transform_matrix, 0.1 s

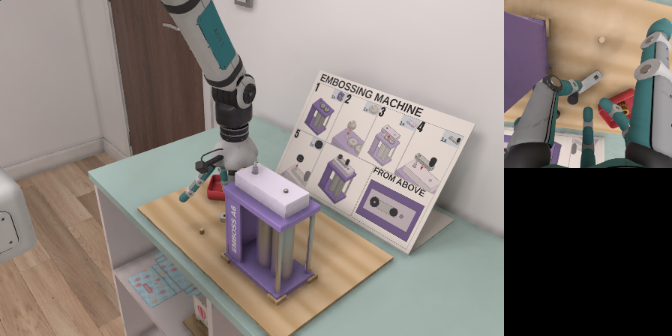R 631 113 76, 0 0 -100, 74 67 0, 41, tips 0 -29 146, 110 -35 132, 17 23 147, -17 23 147, -111 -36 131. Base. Camera 74 -512 653, 60 61 -52, 72 -69 1
matrix: -0.671 0.741 -0.003 0.631 0.741 0.671 -0.004 0.113 -0.001 -0.005 -1.000 0.076; gripper: 0.041; thumb: 0.000 -0.029 0.146; index: 0.110 -0.035 0.132; middle: 0.017 0.023 0.147; ring: -0.017 0.023 0.147; little: -0.111 -0.036 0.131
base: 0.000 0.000 0.000

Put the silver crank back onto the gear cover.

matrix: -0.671 0.741 -0.003 0.631 0.741 0.671 -0.004 0.112 -0.001 -0.005 -1.000 0.073; index: 0.114 -0.037 0.128; little: -0.113 -0.037 0.129
